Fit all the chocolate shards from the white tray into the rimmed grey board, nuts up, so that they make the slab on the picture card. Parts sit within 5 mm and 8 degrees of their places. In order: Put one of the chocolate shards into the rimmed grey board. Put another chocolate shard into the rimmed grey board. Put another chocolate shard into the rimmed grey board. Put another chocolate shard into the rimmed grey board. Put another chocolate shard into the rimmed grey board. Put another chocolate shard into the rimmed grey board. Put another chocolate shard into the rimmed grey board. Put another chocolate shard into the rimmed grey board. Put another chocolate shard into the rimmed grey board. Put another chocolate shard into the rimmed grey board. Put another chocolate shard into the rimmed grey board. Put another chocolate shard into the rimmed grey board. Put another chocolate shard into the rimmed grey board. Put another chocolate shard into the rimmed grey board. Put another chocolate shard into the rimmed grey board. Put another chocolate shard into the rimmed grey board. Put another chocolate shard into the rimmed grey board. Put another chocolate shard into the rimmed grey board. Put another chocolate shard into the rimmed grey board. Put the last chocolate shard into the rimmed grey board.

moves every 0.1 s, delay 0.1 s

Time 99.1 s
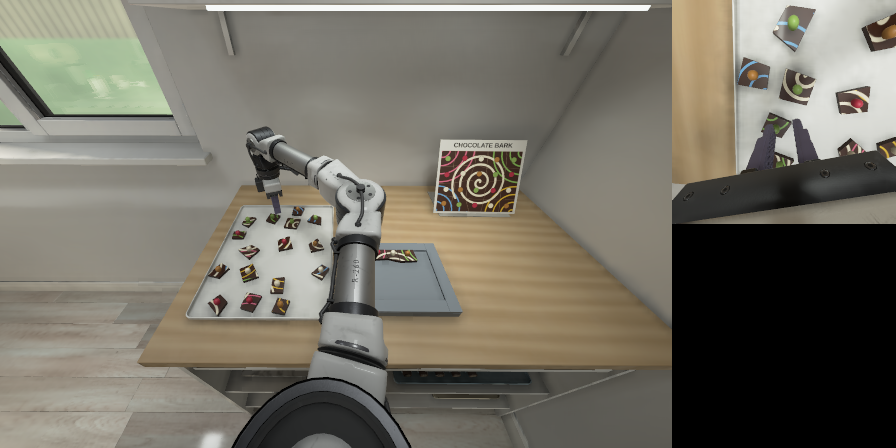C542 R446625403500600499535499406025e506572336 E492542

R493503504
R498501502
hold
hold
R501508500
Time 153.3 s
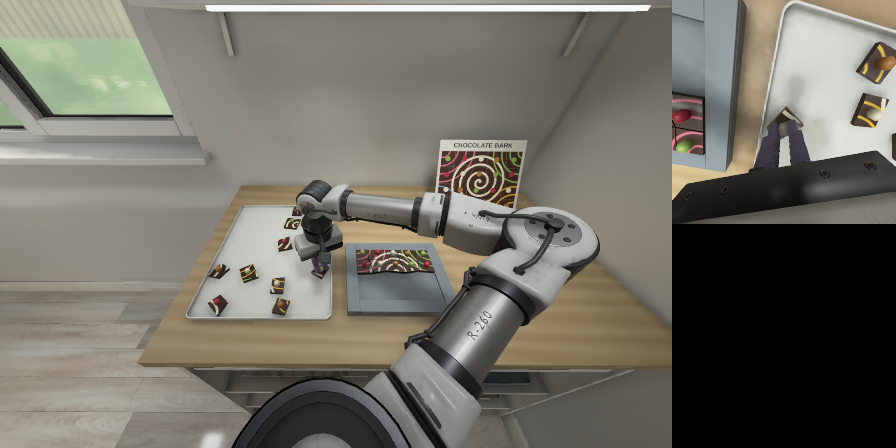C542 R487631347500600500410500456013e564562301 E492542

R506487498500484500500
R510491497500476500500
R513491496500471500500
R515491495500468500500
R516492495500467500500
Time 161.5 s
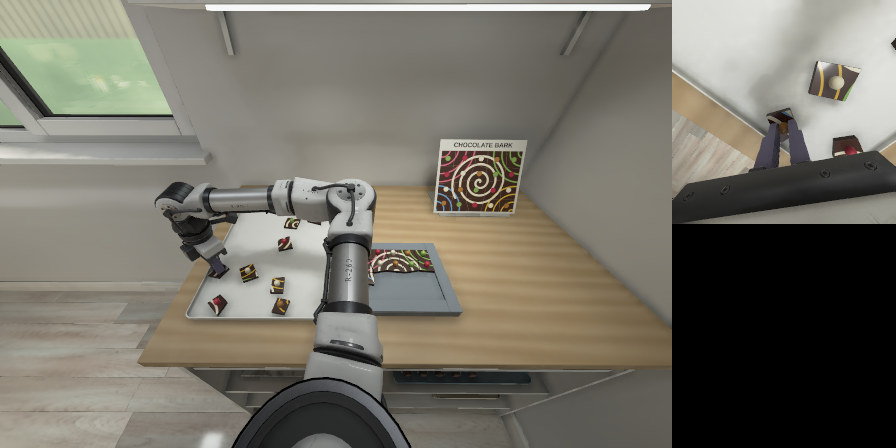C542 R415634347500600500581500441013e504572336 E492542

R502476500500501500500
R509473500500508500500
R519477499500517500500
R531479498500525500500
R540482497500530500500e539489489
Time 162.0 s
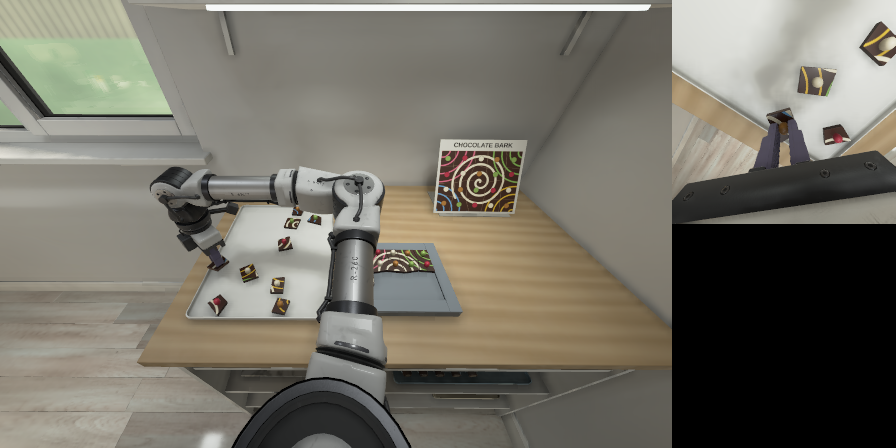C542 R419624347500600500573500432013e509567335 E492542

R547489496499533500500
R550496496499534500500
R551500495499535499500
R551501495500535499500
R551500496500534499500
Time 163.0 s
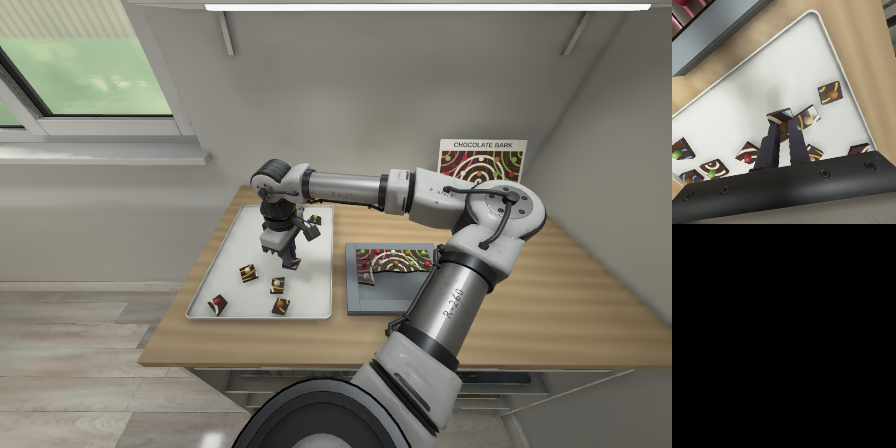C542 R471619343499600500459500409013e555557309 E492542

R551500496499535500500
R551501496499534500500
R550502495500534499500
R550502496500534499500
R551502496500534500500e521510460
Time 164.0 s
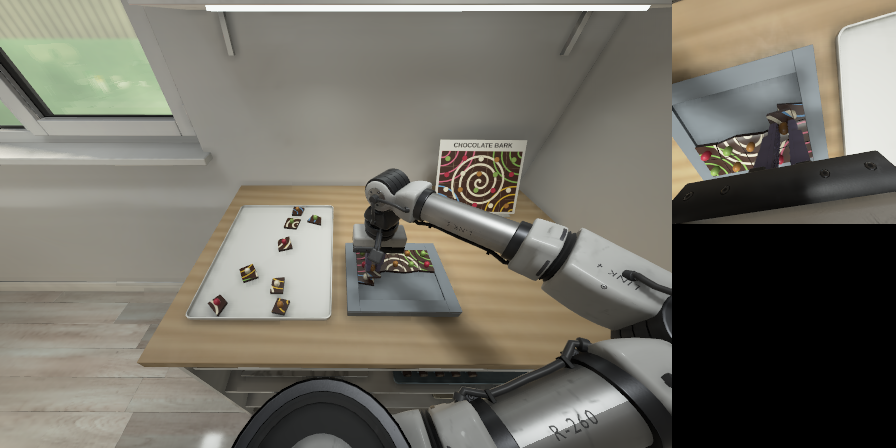C542 R523622338500600500400500508013e579559267 E492542

R508501500
R503500500
R500499500500500499500
R500500500
hold
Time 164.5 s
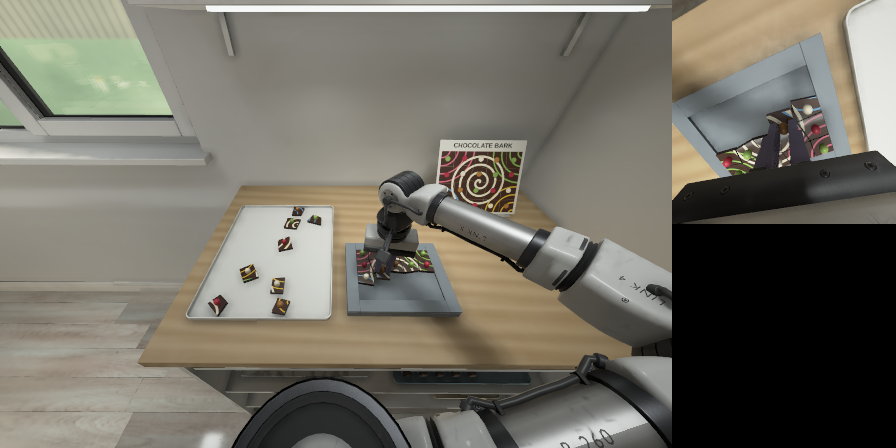C542 R528622338500600500402500519013e580559264 E492542

hold
hold
R500507500
R500513499
R499514499
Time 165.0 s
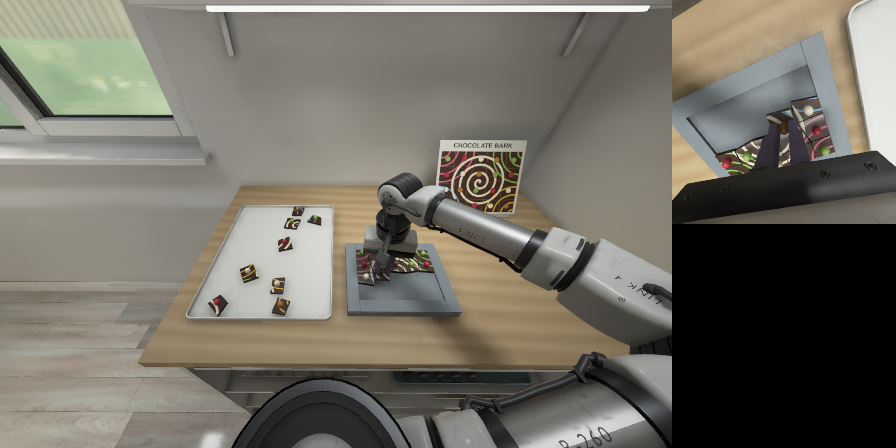C542 R528624338500600500402500518013e580559264 E492542

R500512500
R500509500
R500507500
R500505500
R500504500
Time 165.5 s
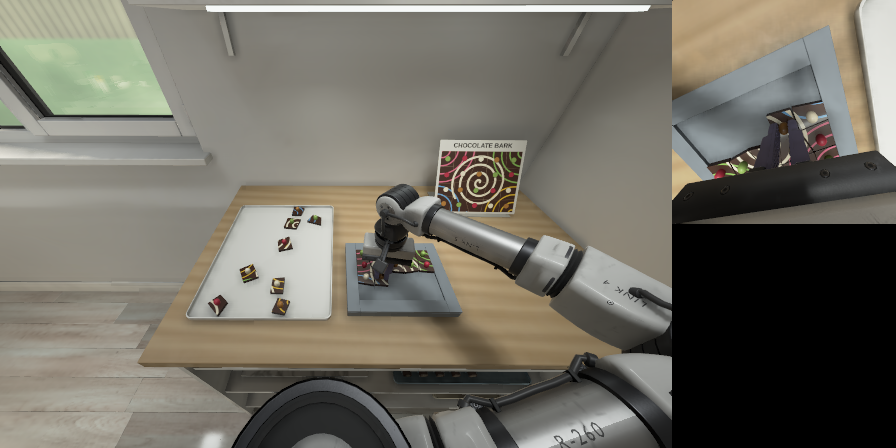C542 R528629338500600500402500518013e580562265 E492542

hold
hold
hold
R500501500500501501512
hold
hold
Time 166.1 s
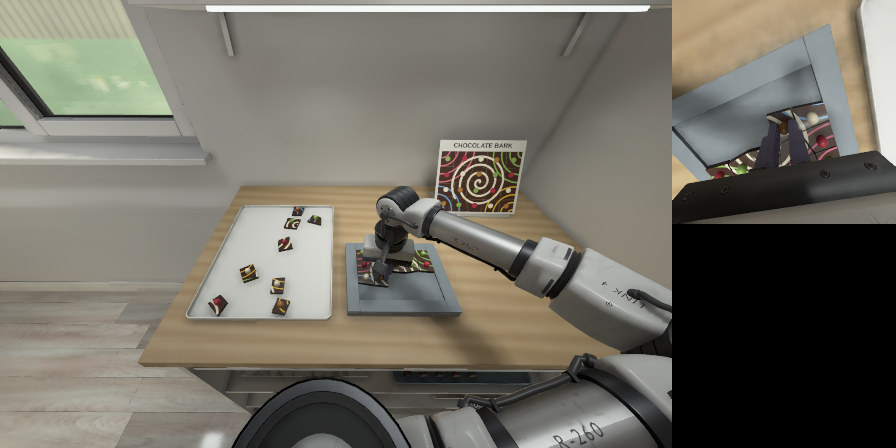C542 R528630338500600500402500519015e581562265 E492542

R500500500
hold
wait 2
R500491500
R499483501
R491480508
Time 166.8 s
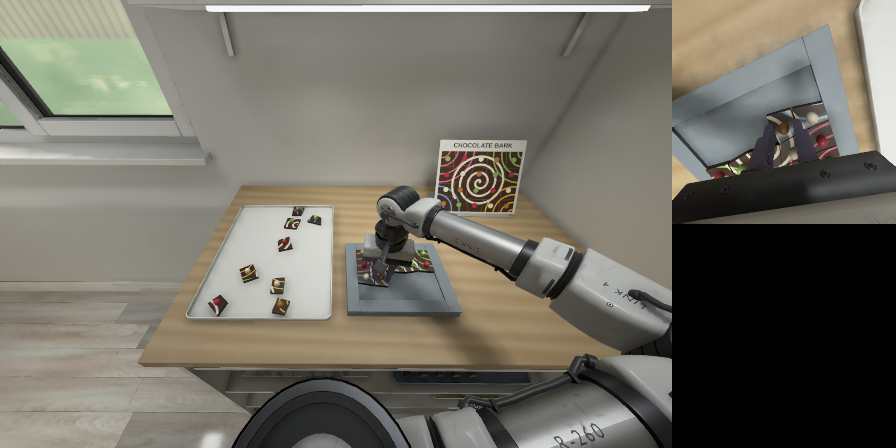C542 R528629338499600500402499519025e580562264 E492542

R481482517
R471485526499501499500
R464489532
R459494536500501500500
R457499538
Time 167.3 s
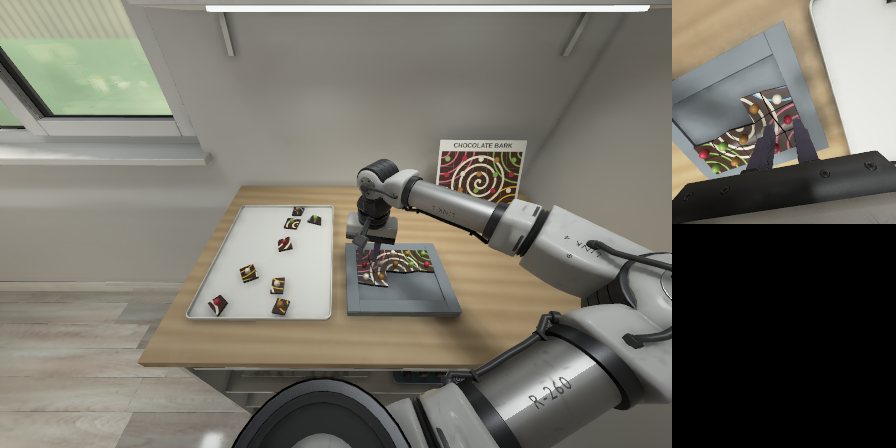C542 R517620348500600499402501520025e574556279 E492542

R456500539501501500500
R456500539501502500500
R456500539
R457501538500501500500
R457503538500501500500
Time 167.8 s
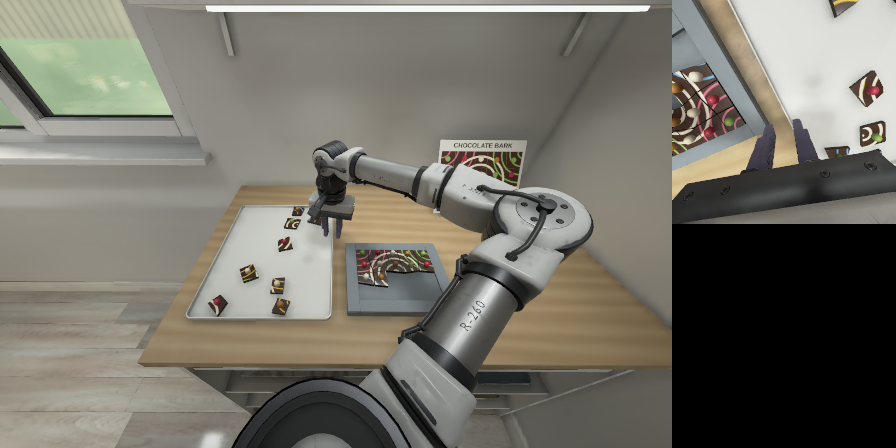C542 R493620368500600500403500522025e557556306 E492542

R457505539501502500500
R457508539
R458510537501501500500
R463512533501501500500
R469512528
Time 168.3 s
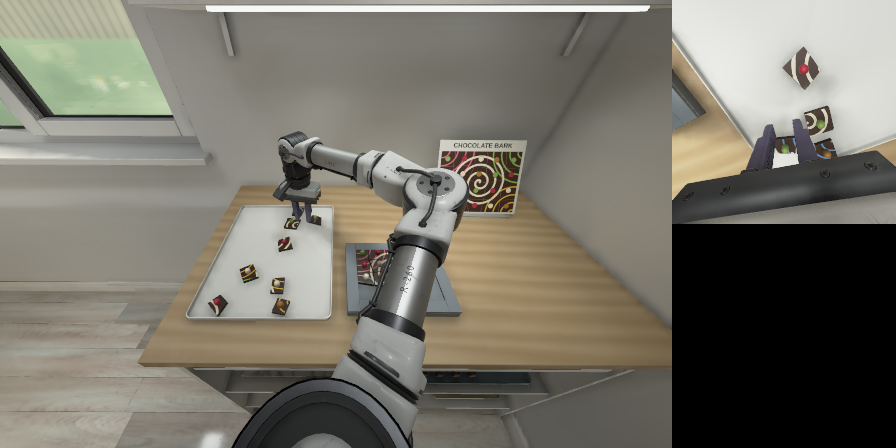C542 R470623389500600499403500525025e534561325 E492542

R478509521
R486506514
R494504507
hold
hold
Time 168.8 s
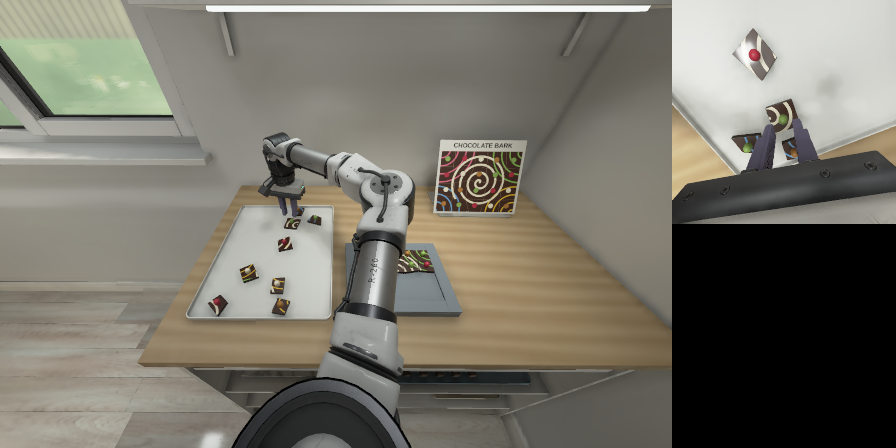C542 R459627398500600500403500525025e520565332 E492542

R501500500500501500500
hold
hold
R501508499
R502515499
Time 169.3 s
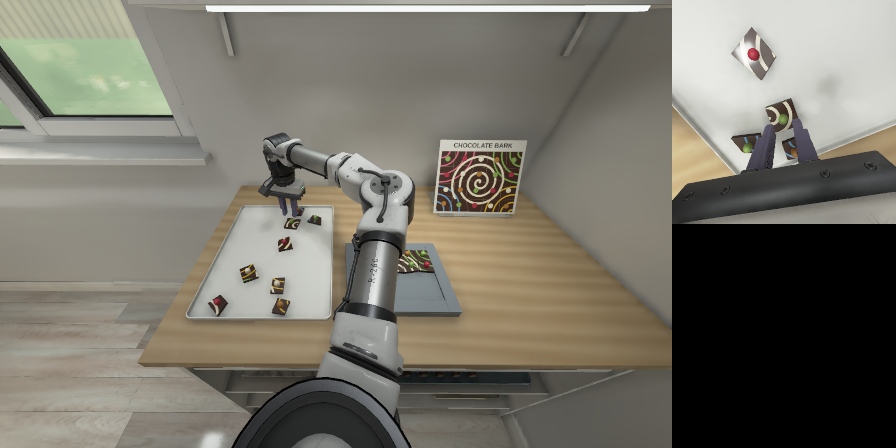C542 R459627398500600500404500526025e520565332 E492542

R501517499
R500514500
R500510500
R500507500500500501484
hold
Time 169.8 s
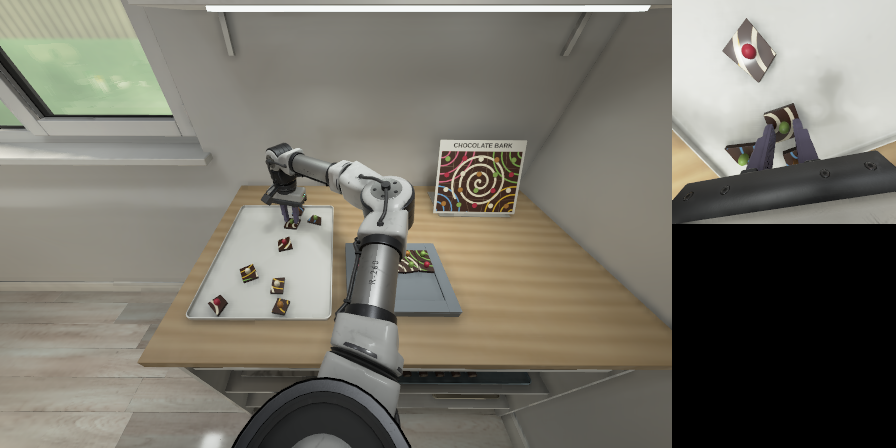C542 R460634398500600500403500526025e521568332 E492542

R500502500
hold
hold
hold
hold
R500500500500500499495
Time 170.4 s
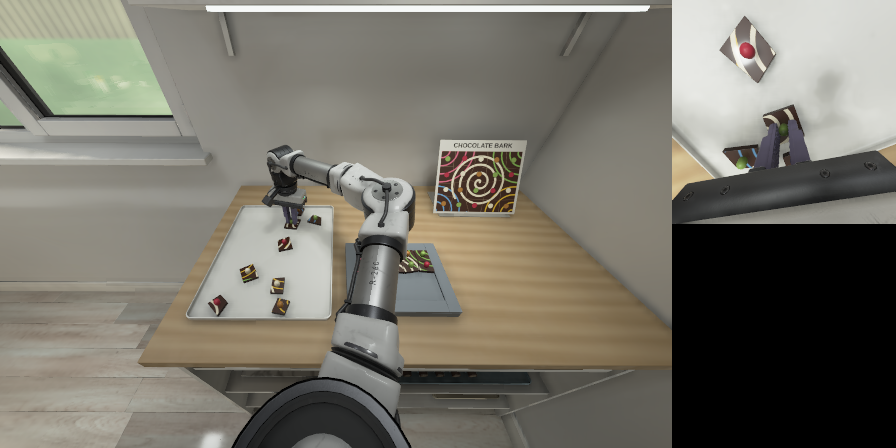C542 R460635398499600500403499526013e521569332 E492542

hold
R500500500500500500500
hold
R500493500
R500481500
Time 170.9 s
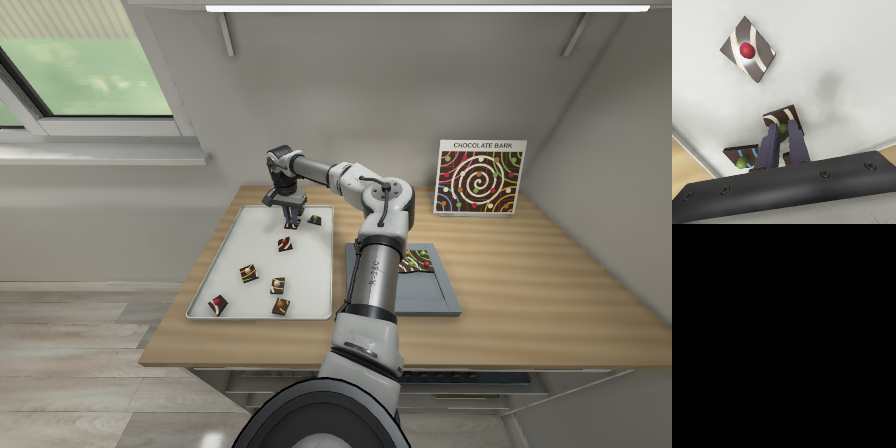C542 R460635398500600500403500526013e521569332 E492542

R505473496500496500500
R514472490500489500500
R526475481500482500500
R537480472500476500500
R544487466500472500500
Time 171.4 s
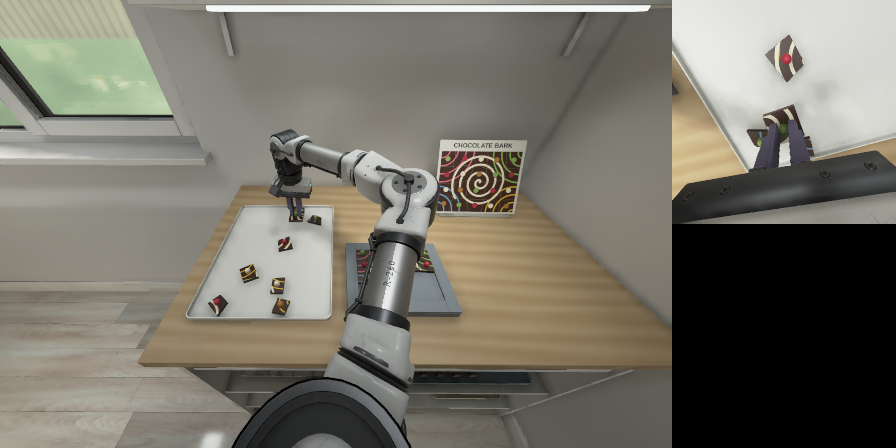C542 R468622392500600501400500507013e528562328 E492542

R549494463499471500500e552499468
R551499461499471500500
R551501460499470500500
R551501460499470500500
R551500461499470500500
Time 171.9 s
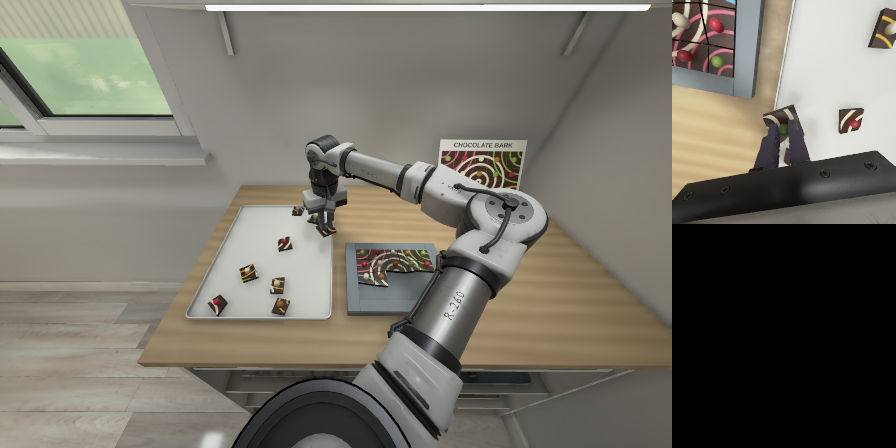C542 R493619372500600501411500455013e555560310 E492542

R551501461499471500500
R551502461499471500500
R550503461500470500500
R551504461500470500500
R547505464499472500500
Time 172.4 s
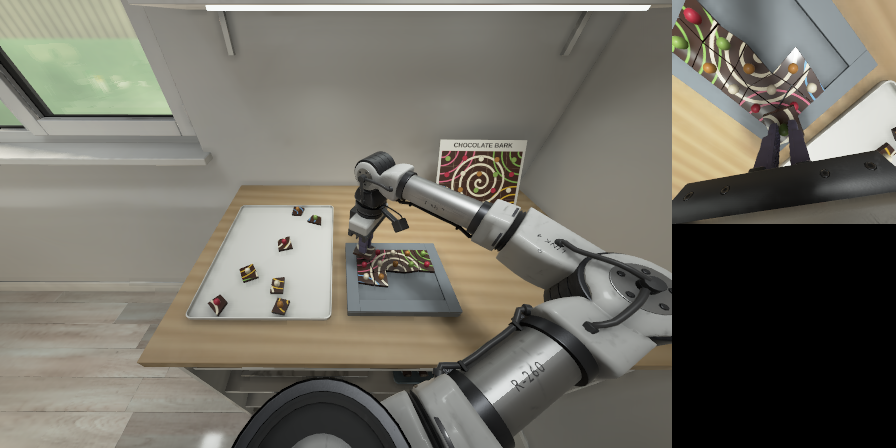C542 R520620351500600501447501415013e575565283 E492542

R542505469499475500500
R533505475499481500500
R522503482500487500500
R513502490500492499500
hold
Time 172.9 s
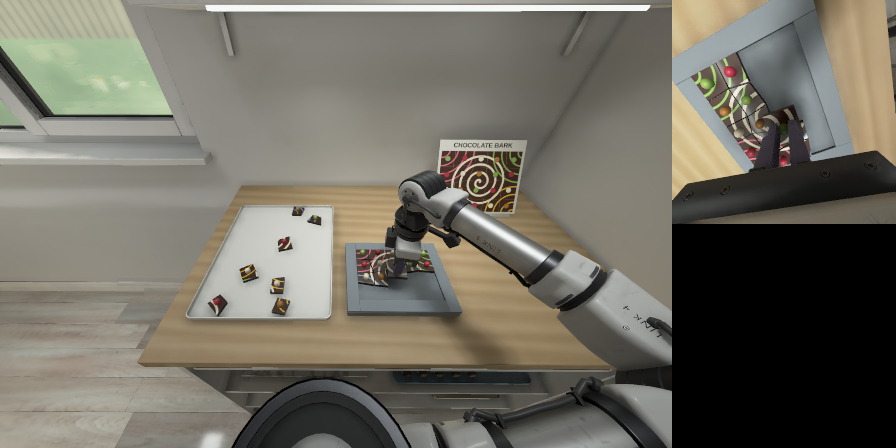C542 R538622338499600500481500402013e583571261 E492542

hold
hold
R500507499
R501514499
R501516499
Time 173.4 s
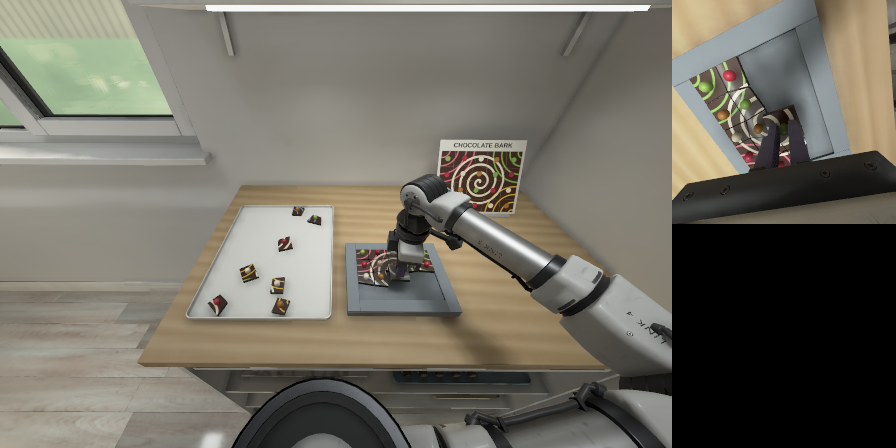C542 R539625337500600500482500402013e584573259 E492542

R500512500
R500509500
R500507500
R500505500
R500504500
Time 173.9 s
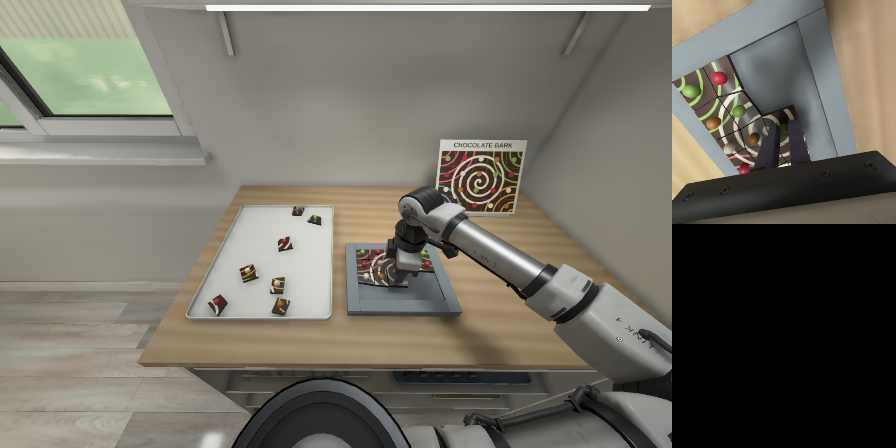C542 R539630337500600500482500402013e584575259 E492542

hold
hold
R500501500500500501512
hold
R500501500500500500500
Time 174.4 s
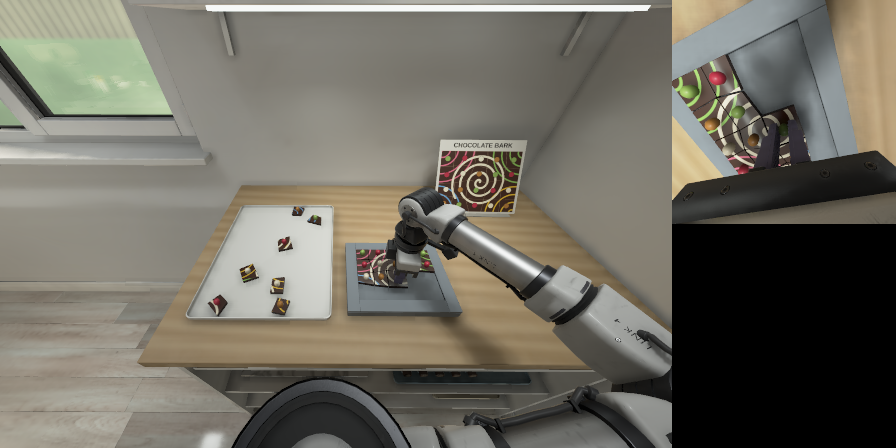C542 R539631337500600500482500402013e584575259 E492542

hold
hold
hold
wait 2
R500490500
R498480501
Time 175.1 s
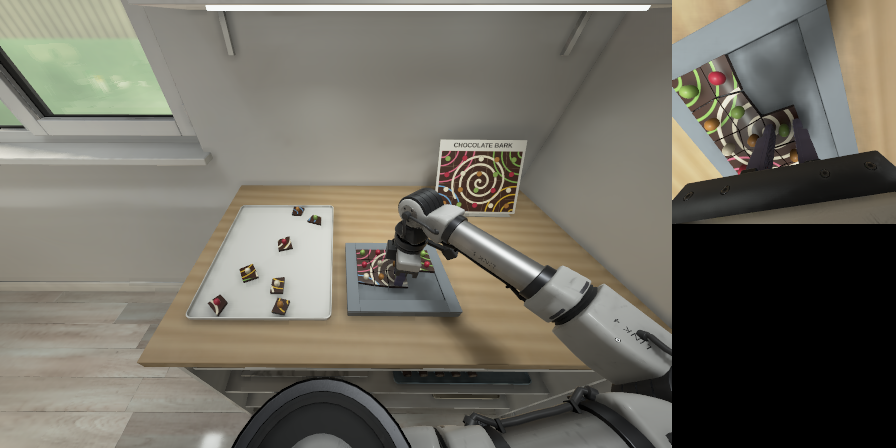C542 R539631337500600500482500402025e584575259 E492542

R488476505500502500500
R475479511500504500500
R460485518500506500500
R449491523500508500500
R443496525500508500500
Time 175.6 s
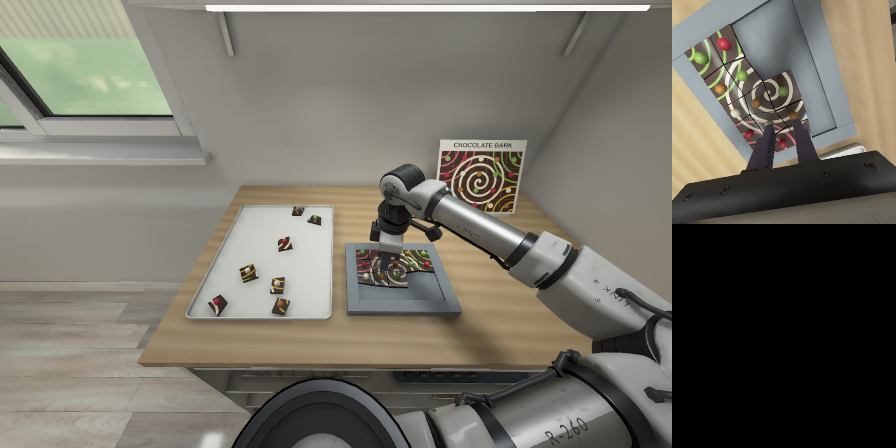C542 R526620343500600500475500403025e581569268 E492542

R441498526500508500500
R440500526500508500500
R440500526500509500500
R441502526500509501500
R441504527501508501500
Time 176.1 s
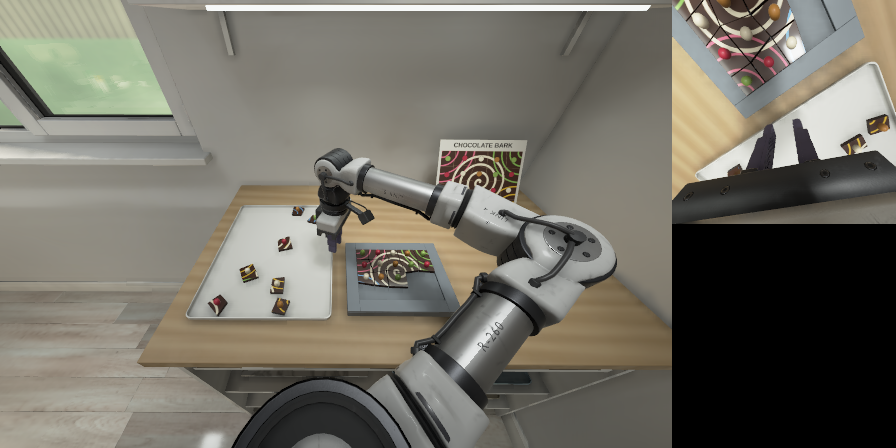C542 R491620358500600499459499409025e562562303 E492542

R441507527501508500500e457504545
R442510526501508500500
R449512523500507500500
R457511519500506500500
R470509514501505501500
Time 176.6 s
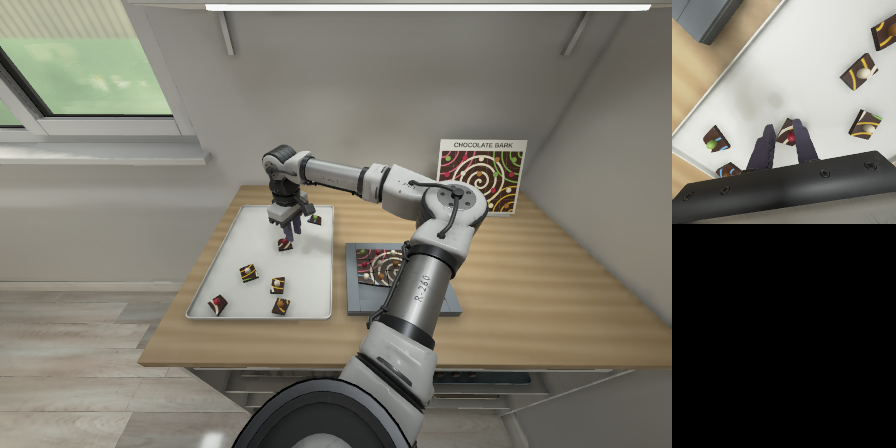C542 R463624371501600499447499415025e539564324 E492542

R481507509501503501500
R491504505
hold
hold
hold
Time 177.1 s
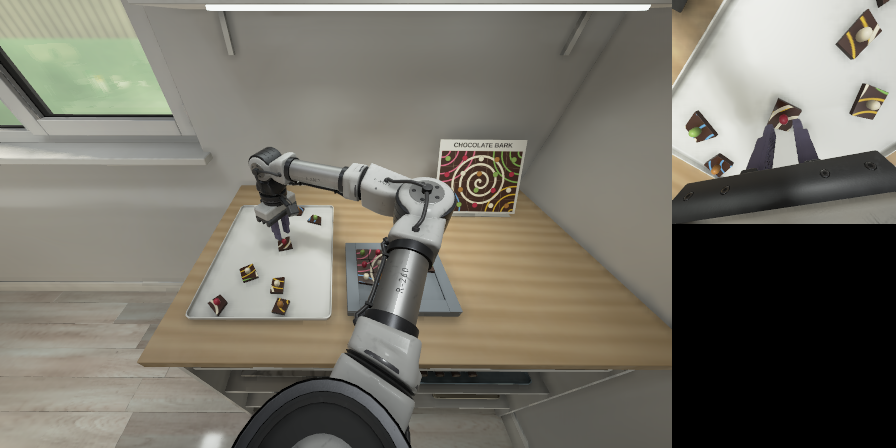C542 R457626373500600500445500417025e534566326 E492542

hold
R500508500
R500516501
R500518501
R500514500
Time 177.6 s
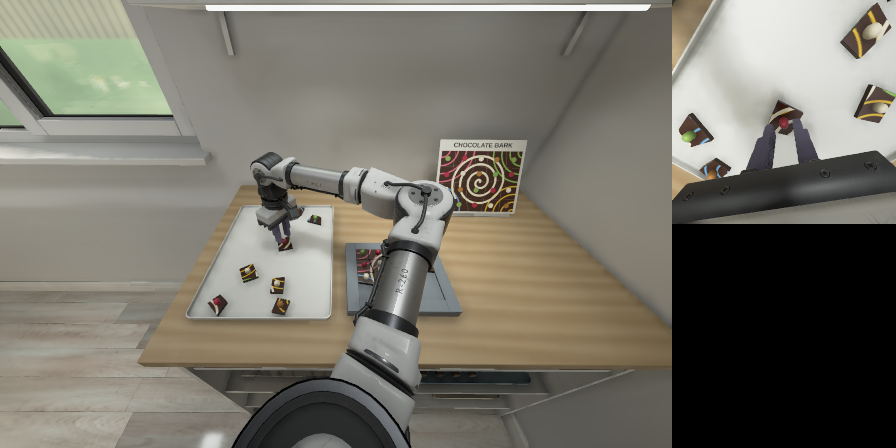C542 R457631374500600500445500417025e534567327 E492542

R500510500
R500507500500500500484
R500504500
R500502500
hold
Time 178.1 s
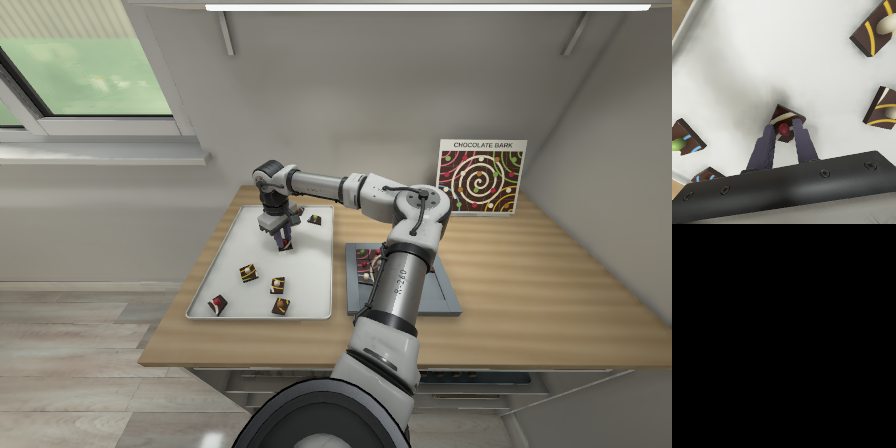C542 R457635374500600500445500417025e534570327 E492542

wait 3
R500500500500500500495
hold
hold
R500487500
R502475499
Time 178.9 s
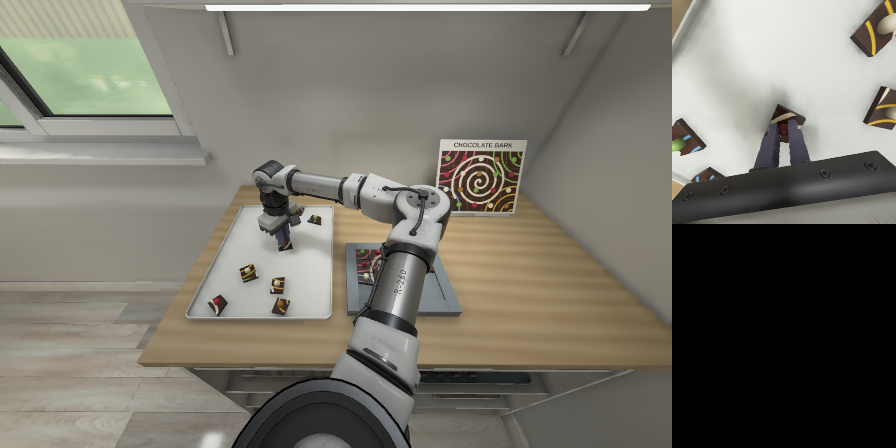C542 R457635374500600500445500417013e534570327 E492542

R510470496500502500500
R522473491500503500500
R537478486500504500500
R549483481500505500500
R555491478499505500500
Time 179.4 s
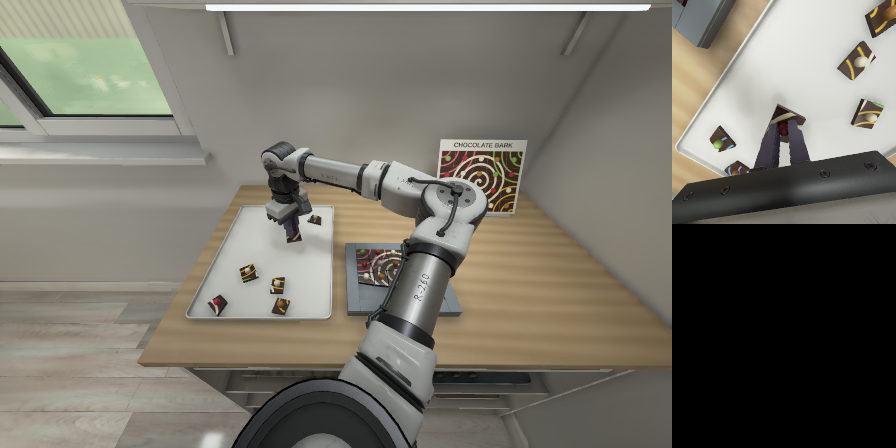C542 R469621369500600501441500419013e542562321 E492542

R558497477499505500500
R560500477499505499500
R560500476500505499500
R559500476500505500500
R559501477499506500500
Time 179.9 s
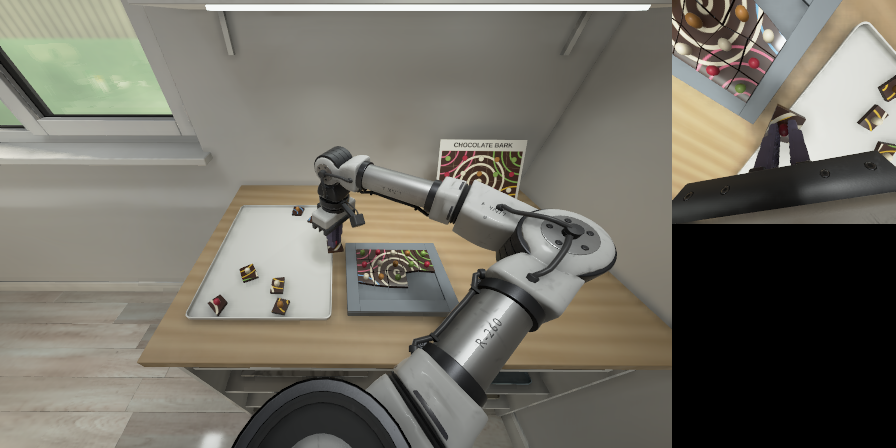C542 R500619357500600501433501425013e565561298 E492542

R560501477499506500500
R559502477499505500500
R559504477500505500500
R558505477500505499500
R552505480500505499500
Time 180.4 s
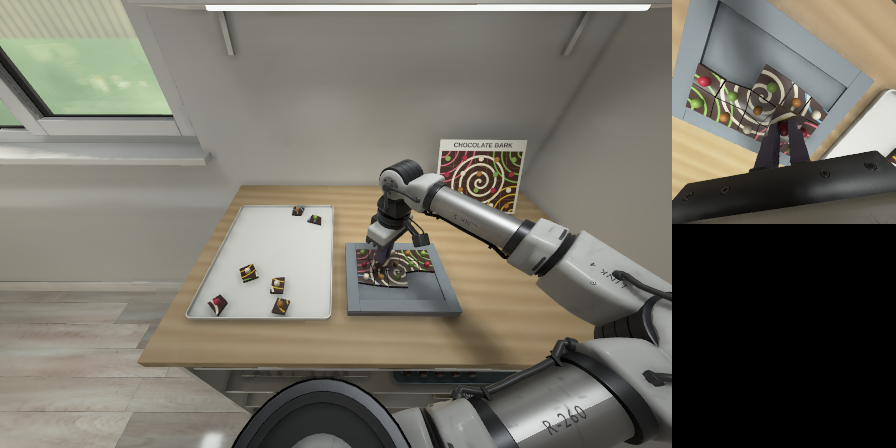C542 R535621343500600501426500433013e581564265 E492542

R544504483499504500500e507509466
R532503488499503500500
R521503492
R510502496500501499500
hold
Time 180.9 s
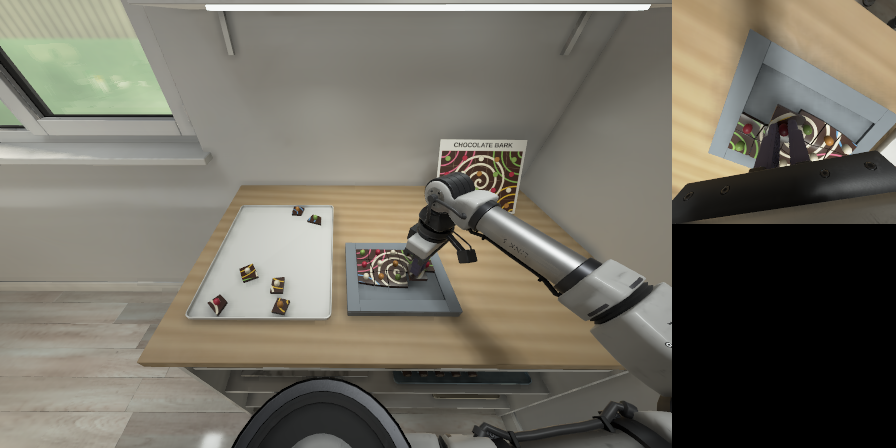C542 R550622337500600500423500437013e583567253 E492542

hold
hold
R500507500
R500513500
R499514501
R499511501
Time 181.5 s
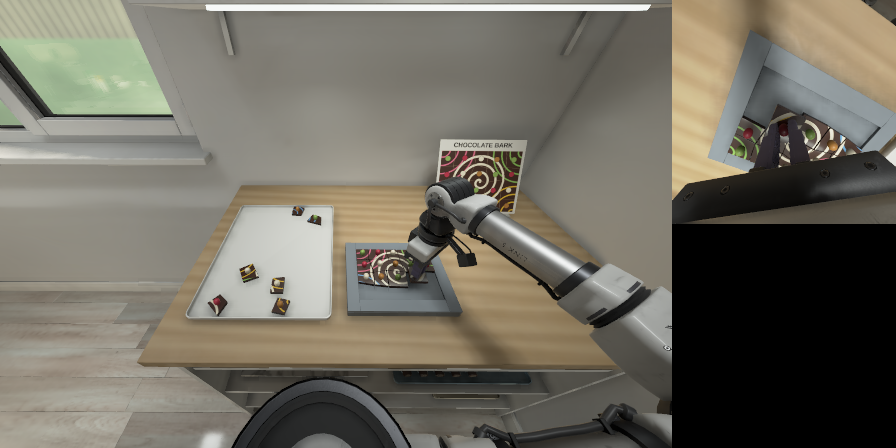C542 R551625337500600500422500437013e583568253 E492542

R500509500
R500507499
R500505500
R500504500
hold
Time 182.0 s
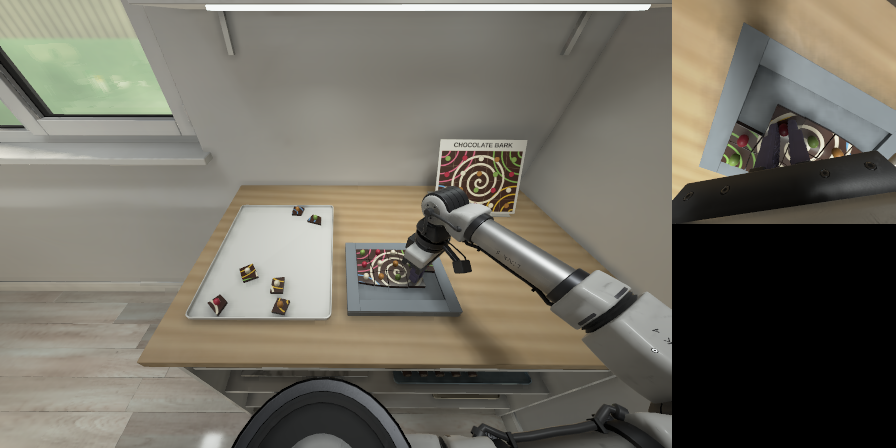C542 R550630337500600500422500437013e584570253 E492542

R500501500
hold
hold
R500500500500500500512
hold
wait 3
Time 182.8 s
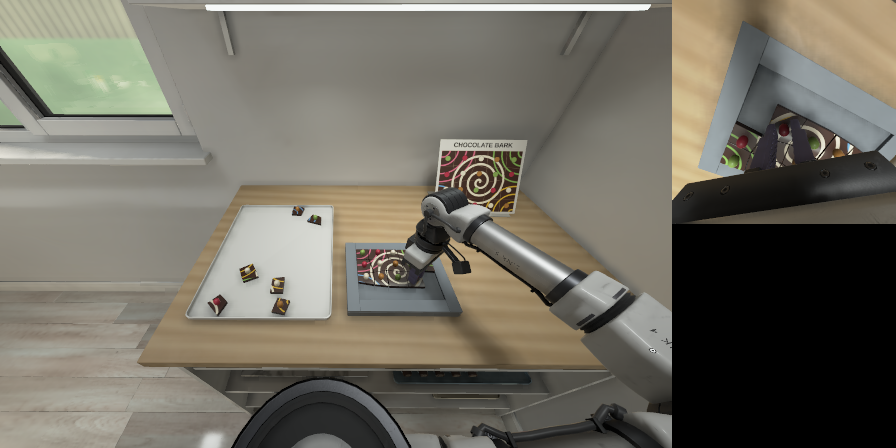C542 R550630337500600500422500437025e584571253 E492542

hold
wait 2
R500491500
R498481500
R487477501500501500500
R473480502500503500500
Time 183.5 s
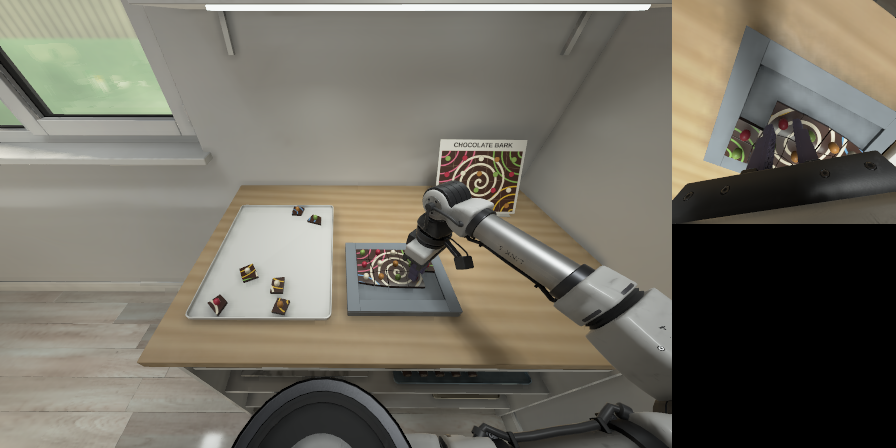C542 R549625337500600500422500437025e584569253 E492542

R457485503500504500500
R446490504500504500500
R440495504500504500500
R438499504500504500500
R437500505500505501500
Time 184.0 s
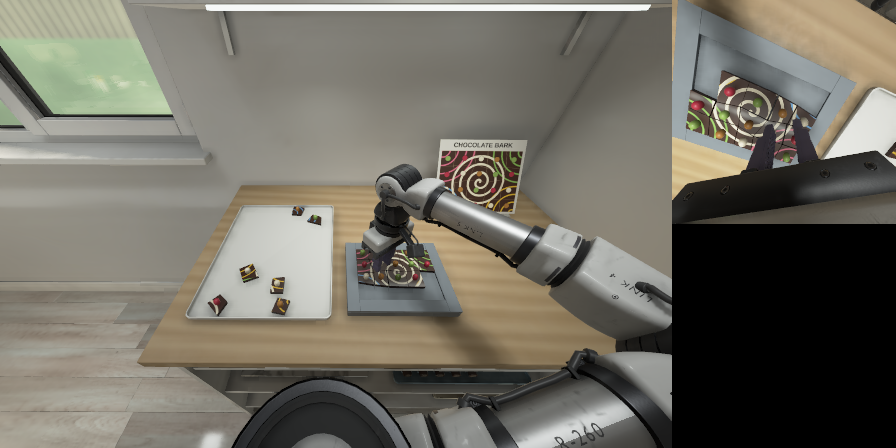C542 R523619339501600500418501443025e580561266 E492542

R437500505500505501500
R437500504500504500500
R437500504500504500500
R437500505500505501500e466494550
R437500505500505501500e465510553
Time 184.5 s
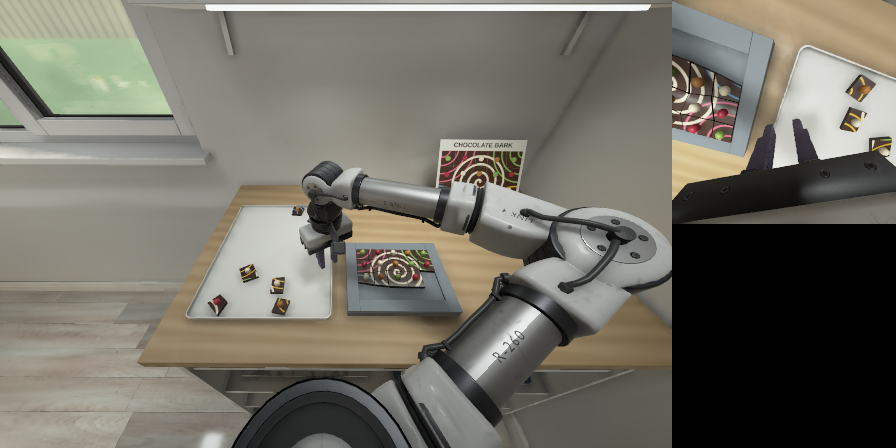C542 R489619342500600500413500450025e568555292 E492542

R437502505500505500500e461513552
R438504505500504500500
R438507505500504500500
R439509504500505501500
R445511504501504501500
